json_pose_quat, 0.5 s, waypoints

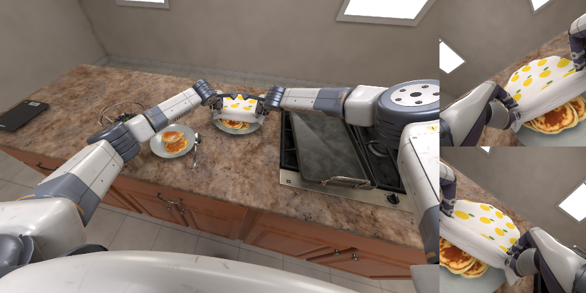R 751 -76 990, 13 10 -99, 99 -2 13, 0, tips 16 36 125, 22 51 126, 2 50 125, -12 47 122, -28 49 110. L 754 105 989, 14 -11 -98, -99 1 -14, 3, tips 16 -36 125, 21 -54 127, 5 -54 126, -12 -47 121, -28 -49 109. Base. Head 9 52. Camera 125 11 1507, 62 9 -78, 15 -99 0
{"right": {"position": [0.751, -0.076, 0.990], "rotation": [0.009, 0.710, 0.700, 0.081], "gripper": 0.000, "thumb": [0.016, 0.036, 0.125], "index": [0.022, 0.051, 0.126], "middle": [0.002, 0.050, 0.125], "ring": [-0.012, 0.047, 0.122], "little": [-0.028, 0.049, 0.110]}, "left": {"position": [0.754, 0.105, 0.989], "rotation": [0.013, -0.697, 0.712, -0.087], "gripper": 0.003, "thumb": [0.016, -0.036, 0.125], "index": [0.021, -0.054, 0.127], "middle": [0.005, -0.054, 0.126], "ring": [-0.012, -0.047, 0.121], "little": [-0.028, -0.049, 0.109]}, "base": [0.000, 0.000, 0.000], "head": [0.149, 0.900]}

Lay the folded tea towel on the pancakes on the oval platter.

{"right": {"position": [0.741, -0.076, 0.981], "rotation": [-0.005, 0.711, 0.700, 0.068], "thumb": [0.019, 0.069, 0.109], "index": [0.019, 0.030, 0.115], "middle": [0.005, 0.041, 0.121], "ring": [-0.012, 0.046, 0.122], "little": [-0.028, 0.050, 0.109]}, "left": {"position": [0.745, 0.105, 0.981], "rotation": [-0.007, -0.699, 0.712, -0.070], "gripper": 0.000, "thumb": [0.019, -0.071, 0.108], "index": [0.019, -0.032, 0.117], "middle": [0.005, -0.044, 0.120], "ring": [-0.012, -0.047, 0.122]}}
